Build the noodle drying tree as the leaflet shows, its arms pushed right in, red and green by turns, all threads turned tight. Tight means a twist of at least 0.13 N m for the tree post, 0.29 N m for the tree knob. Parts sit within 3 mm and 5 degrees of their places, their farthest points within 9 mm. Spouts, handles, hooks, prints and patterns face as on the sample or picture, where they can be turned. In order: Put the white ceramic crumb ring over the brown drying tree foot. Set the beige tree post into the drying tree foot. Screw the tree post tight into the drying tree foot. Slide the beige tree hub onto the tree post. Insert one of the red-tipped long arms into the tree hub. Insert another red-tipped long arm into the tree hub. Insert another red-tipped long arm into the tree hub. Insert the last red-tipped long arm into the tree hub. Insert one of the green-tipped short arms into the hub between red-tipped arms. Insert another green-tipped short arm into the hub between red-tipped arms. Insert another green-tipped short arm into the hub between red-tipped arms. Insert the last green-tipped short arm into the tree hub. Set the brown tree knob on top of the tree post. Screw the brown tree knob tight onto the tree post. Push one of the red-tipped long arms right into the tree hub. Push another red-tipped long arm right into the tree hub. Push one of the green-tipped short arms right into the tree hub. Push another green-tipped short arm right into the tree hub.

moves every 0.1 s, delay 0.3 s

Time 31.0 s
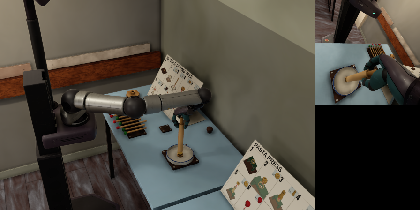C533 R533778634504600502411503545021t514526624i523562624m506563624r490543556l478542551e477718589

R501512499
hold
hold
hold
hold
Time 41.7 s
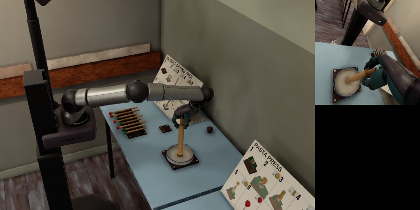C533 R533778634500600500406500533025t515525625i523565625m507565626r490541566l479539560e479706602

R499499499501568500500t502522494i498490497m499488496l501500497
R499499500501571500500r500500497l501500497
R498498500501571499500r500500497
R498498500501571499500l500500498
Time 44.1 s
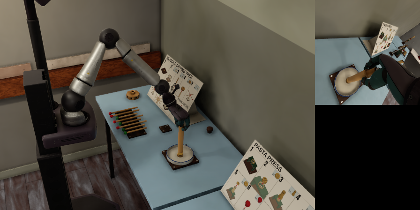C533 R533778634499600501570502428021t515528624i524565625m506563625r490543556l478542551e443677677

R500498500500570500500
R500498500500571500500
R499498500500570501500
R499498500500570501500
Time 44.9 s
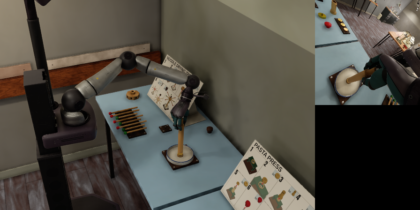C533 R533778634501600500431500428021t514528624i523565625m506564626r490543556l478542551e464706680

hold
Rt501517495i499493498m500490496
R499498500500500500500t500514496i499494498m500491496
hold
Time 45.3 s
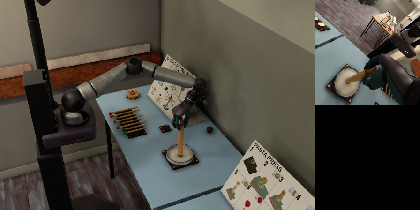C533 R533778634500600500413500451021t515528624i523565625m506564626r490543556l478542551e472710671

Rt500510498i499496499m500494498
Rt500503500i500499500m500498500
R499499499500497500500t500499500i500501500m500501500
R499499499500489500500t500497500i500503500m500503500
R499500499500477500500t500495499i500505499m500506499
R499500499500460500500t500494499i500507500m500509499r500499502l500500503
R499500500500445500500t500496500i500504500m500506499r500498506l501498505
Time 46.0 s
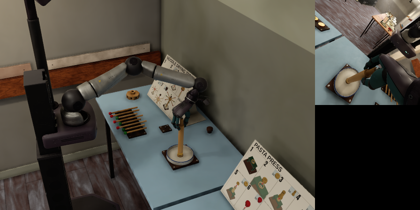C533 R533778634500600500413500450024t515526625i524566625m506565626r490543556l478542551e472710671

R499499500500436500500r500499504l500499503e454476540
R499498500499432500500r500497504l501498505
R499498499499431500500m500499500r500498504
R499499498499431500500
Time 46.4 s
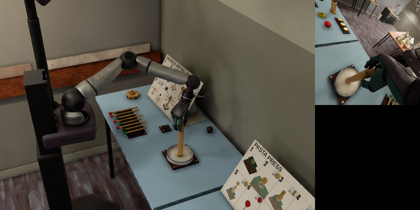C533 R533779634500600501446501416037t515521624i524572625m506573625r490541560l478541555e464706679

R498500498499431500500l500500502
R498500499499432499500r500501502
R498500499500435499500l500500501
R498500499500439499500
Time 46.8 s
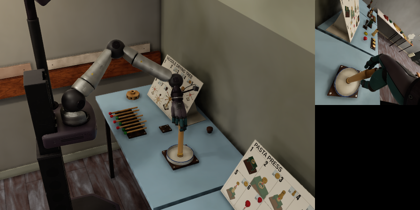C533 R533778634500600501523501403037t514521624i524572625m506572625r490539564l479539558e449694687

R499499499500447499500
R500498500500457499500
R500497500500465499500
R500498500501468499500
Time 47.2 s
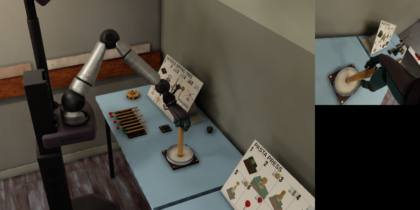C533 R533779634499600500583501445036t514521624i524572625m506572625r490540566l478539560e444673672

R500498499501469499500e506487422
R500498499501469499500
R499498499501470499500
R500498499501469500500
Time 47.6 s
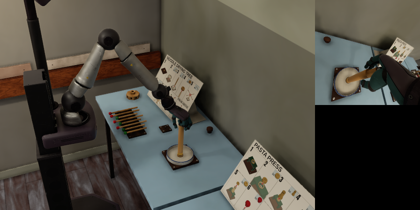C533 R533779634499600499599501490036t514521624i524572625m506572625r490540566l478539560e447661639

R500498499501469500500e502512426
R500498500501462500500
R500498500501452500500e505532420
R500498499501442500500
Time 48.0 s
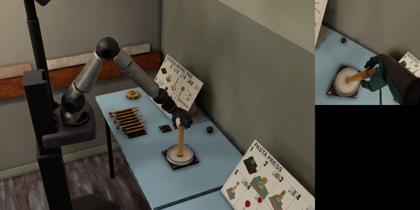C533 R533779634500600499597501526036t514521624i524572625m506572625r490540566l478539560e448662613

R500498498501436500500
R499498498502433500500e524554453
R499499498501431500500
R499500499501431501500
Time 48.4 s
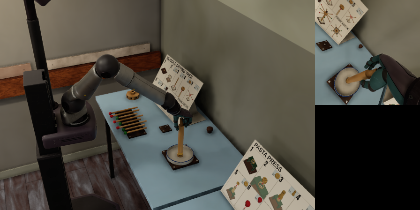C533 R533778634500600498564501577036t514521624i524572625m506572625r490540566l478539560e451674588

R498501500500431501500
R498501499500431501500
R498501500499431501500
R498501500499431501500
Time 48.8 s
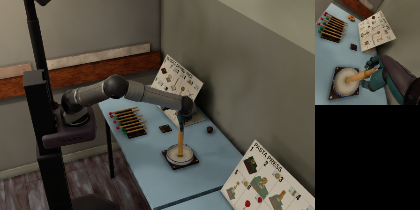C533 R533778634501600500499500600036t514521624i524572625m506572625r490540566l478539560e459687582

R498501501499431501500
R497500501499443502500
R497500501498465502500
hold
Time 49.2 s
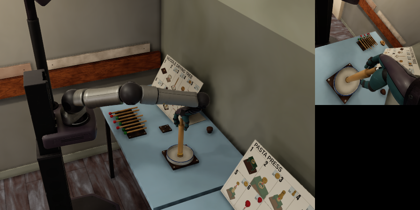C533 R533778634502600501420501560036t514521624i524572625m506572625r490540566l478539560e475704595

hold
R499500499499499500500
hold
R499499500
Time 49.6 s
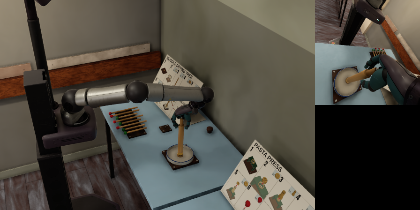C533 R533778634500600500406500533036t514521624i524572625m506572625r490540566l478539560e479706602

hold
hold
R498500501
R498500501
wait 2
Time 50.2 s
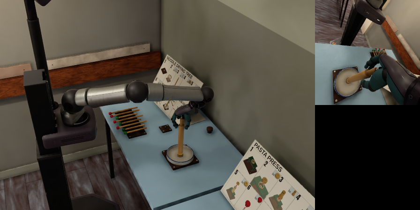C533 R533778634500600500406501533036t514521624i524572625m506572625r490540566l478539560e479706602

Rt501506500i500496500m500496500
R499499500501501500500
R499499500501502500500m500496500
R499499500500503500500t500505500i500496500m500496500
R499499500500508500500t500499500m500496500
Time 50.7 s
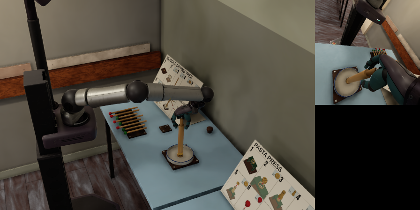C533 R533778634500600500406501533035t515522624i524572625m506572625r490540566l478539560e479706602

R498499500500516500500i500496500m500496500
R498499499500534500500i500496500m500496500
R499499499500551500500i500496500m500496500
R499499499500563500500i500501500m500495500
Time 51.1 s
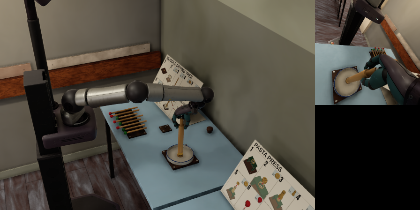C533 R533778634500600500407500537025t515526625i524567625m506566625r490540566l478539560e479706602

R499499500501568500500t501509498i499498499m500497499
R499499499501569500500t501517496i499494498m500494497r500500497l500500497e457463462
R499499499501570499500t502524493i499490497m500491495l501500497
R499499500501570499500r500500497
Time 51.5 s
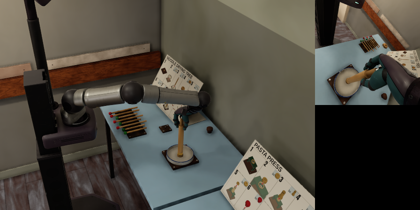C533 R533778634500600499436501577025t515524625i524564625m506563626r490540566l478539560e473701592

R499498500500570499500m500489495r500500497l501501498
R498499500500570500500t503521494l501501498
R498499500500568500500r500500497l500500498
R498499500500561499500r500500497l500500498
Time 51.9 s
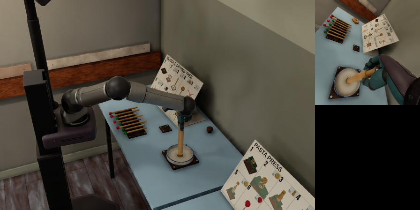C533 R533778634500600500522500598021t514527624i524563625m506563625r490540563l479539557e455683582

R497499500500552499500
R497499500499545499500i498491497r500501497l500501498
R498499500499540499500
R498499501499536499500
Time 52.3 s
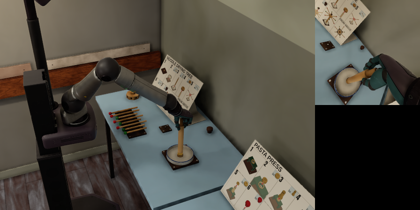C533 R533779634499600500579501562021t514527624i524563625m507564625r490540560l479540554e449670594

R498499501500533500500t505520494i498490497m499488495r499501499l500501498e496492580
R498499501500531500500
R498499500499531500500e494506583
R498499501499533500500r500502499
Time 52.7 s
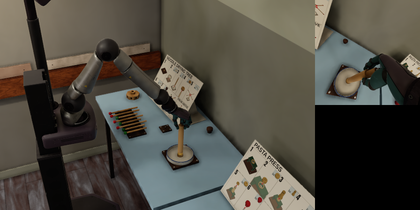C533 R533779634500600500599500511021t514528624i524564625m507564625r490541557l478541552e448660625

R498499501499535500500e491522587
R498498501499536500500e490528581
R498499501499541500500
R499499501499551500500
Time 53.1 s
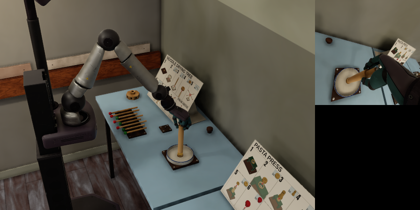C533 R533779634500600501597501474021t516528624i524564625m506564625r490542556l478542551e446664653

R499498501498561500500e500564577
R499498502498567500500
R499498502499569500500t500520494i498489497m499489496
R500498501499569500500
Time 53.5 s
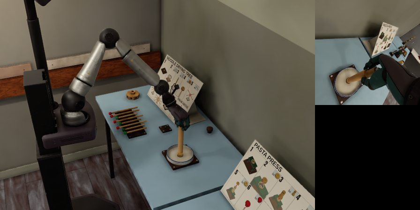C533 R533779633500600502571501429021t517528624i524564625m506563625r490543556l478542551e443679679

R500498501500569501500
R499498501500569501500
R499498501500569501500
R499498501500569501500
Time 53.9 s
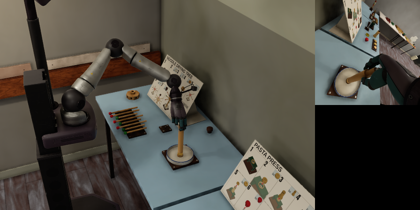C533 R533779634501600500498500400021t516528624i524564625m506563625r490543556l478542551e453698687

R499498500501559501500
R499498500501538501500
hold
hold
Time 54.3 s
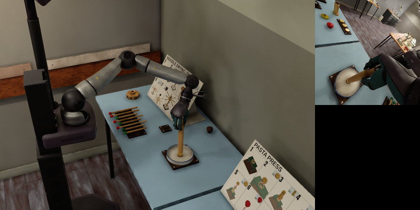C533 R533779634501600499426500433021t515528624i524564625m506564625r490543556l478542551e469709675

hold
hold
R499498500501499500500t500511497i499494498m500494497
R499499500501497500500t500501500i500499500m500499500
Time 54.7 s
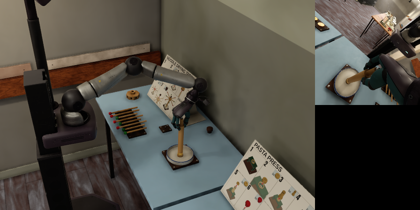C533 R533779634500600499412500452021t516528624i524564625m506563625r490543556l478542551e472710671

R499499500500490500500t500498500i500502500m500502500
R499499500500479500500t500496500i500504500m500504500e488498517
R499499500500462500500t499493500i500507500m500508500r500499502l500499501
R499499500500447500500i500507500m500508500r500498504l500498504
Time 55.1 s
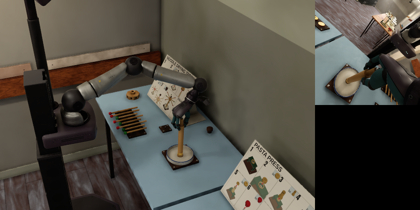C533 R533779634500600500413500450023t516527625i524565626m506564626r490543556l478542551e472710671

R498499500500436500500t499497500i500504500m501505500r500497505l500499503
R498499499499432499500r500499506l501499506
R498499499499431499500t500501500l501500503
R499499498499431500500r500500504l500500503
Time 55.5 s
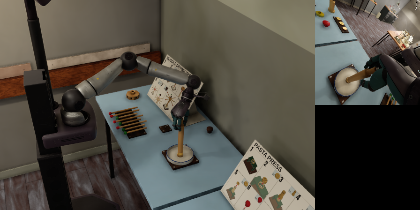C533 R533778634500600501453501412038t515520625i524573626m506573626r490541559l478540554e461704682

R499500498499431500500l500500502
R499500498499431500500r500500502
R498501499500435499500
R498500499500438499500r500500501l501500501
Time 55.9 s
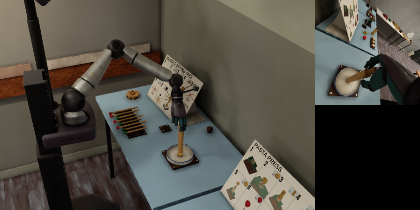C533 R533778634500600501521501402037t515521625i524573626m507573626r490541564l478540557e449693687

R499499499500446499500
R500498500500456498500l500499501
R500497500500464498500l500499501e507473425
R499498500501468499500
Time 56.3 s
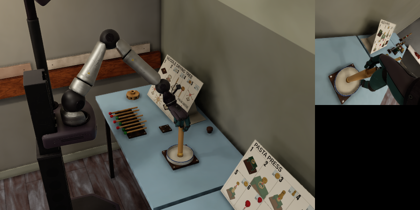C533 R532779634498600500583501444037t515521625i524573626m507573626r490540566l479540559e444673672

R499498499501469500500
R500498498501470500500e505493419
R500497499501470499500
R500498499501470499500e503506423
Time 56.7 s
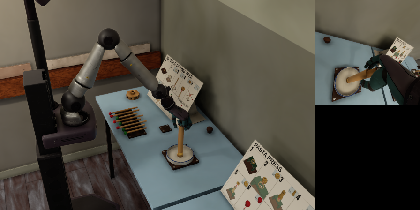C533 R532779634499600499599501489037t515521625i524573626m507573626r490540566l479539560e447661639

R500498499501469499500
R500499499501463500500e503520423
R500498500501453500500
R500498500501443500500e509541423
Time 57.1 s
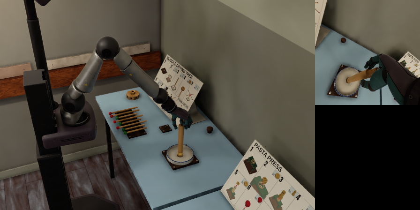C533 R532779634500600499597501524037t515521625i524573626m507573626r490540566l479539560e448662614

R500497499502436500500
R500498498502433500500
R499499498502431500500
R499500498501431501500
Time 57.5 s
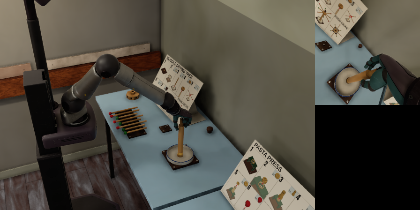C533 R533779634500600498565501576037t515521625i524573626m507573626r490540566l479539560e451673589

R498500499500431501500
R498501499500431501500
R498501499500431501500
R498500500500431501500
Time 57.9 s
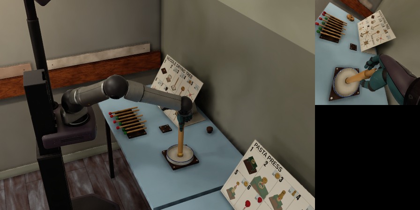C533 R533778634501600500500500600037t515521625i524573625m507573626r490540566l479539560e458687582

R498500500499431501500
R498500501499442502500
R498500500498463502500
R498499500
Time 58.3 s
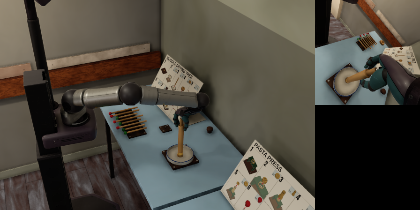C533 R533778634502600501421501561037t515521625i524573625m507573626r490540566l479539560e475704594

hold
hold
hold
R499500500500500500500
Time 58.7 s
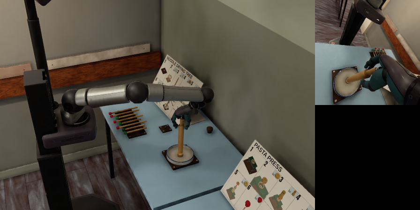C533 R533778634500600500406500533037t515521625i524573626m507573626r490540566l479539560e479706602

hold
Rt500506500i500494500m500494500
hold
R499500500500501500500m500494500
R499500500500502500500t500505500i500494500m500494500
R498499500500505500500t500500499i500494500m500494500
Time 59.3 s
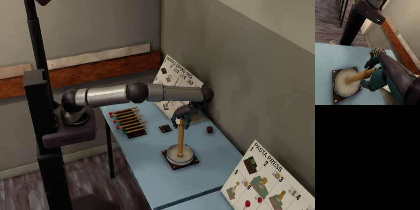C533 R533778634500600500406500533032t515523625i524570626m507570626r490540566l479539560e479707602

R498499500500510500500t500499500i500494500m500494500
R499499500500523500500t500509498i499497499m500497498l500500499
R499500500500541499500t502519496i499495498m499494497r500500497l501500497
R500499499500557499500t503526492i498492496m499492495
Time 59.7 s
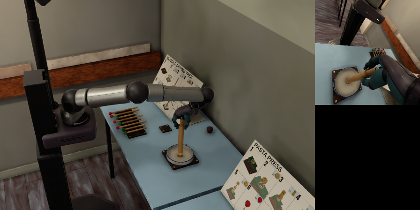C533 R533779634500600500406500535024t515526625i524565626m507565626r490540566l479539560e479707602

R499499499501566500500t503523493r500500497
R498499500501569500500t502523493i498489497m500489496r500500497l501501497
R498498500501569500500t502522493i498488497m500489496
R498498501501569500500r500500497
